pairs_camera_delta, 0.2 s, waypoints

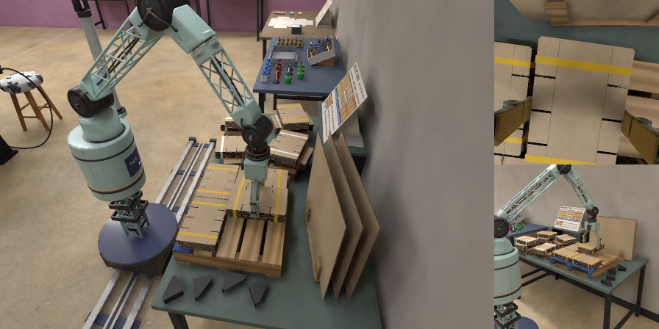R 44 148 1219, 3 77 63, -17 63 -76, 149. Base. Camera 1055, -3 -78 -63

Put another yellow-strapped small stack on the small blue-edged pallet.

position x=-1 y=+20 z=+17 rotation rx=-0.1 ry=+0.1 rz=-0.1 grip=-9 | base forward=+0 left=+0 turn_left=+0.0
